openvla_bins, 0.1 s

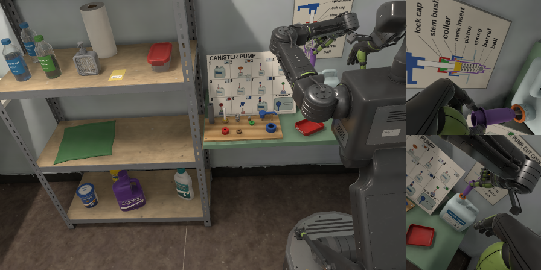R 570 -243 1233, 8 76 65, -4 -64 76, 96, tips 15 -12 123, 21 106 124, 4 106 125, -13 107 122, -28 104 102. L 504 -384 1494, -49 58 65, -20 66 -73, 11, tips 16 -28 124, 16 -63 126, 7 -45 63, -10 -43 56, -22 -42 51. Base. Camera 1742, -9 -76 -65

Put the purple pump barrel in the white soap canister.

128 128 128 128 128 128 255 128 128 128 128 128 128 128 128 128 128 128 128 128 128 128 129 129 129 128 128 128 0 128 128 128 128 128 128 128 128 128 128 128 128 128 128 128 128 128 128
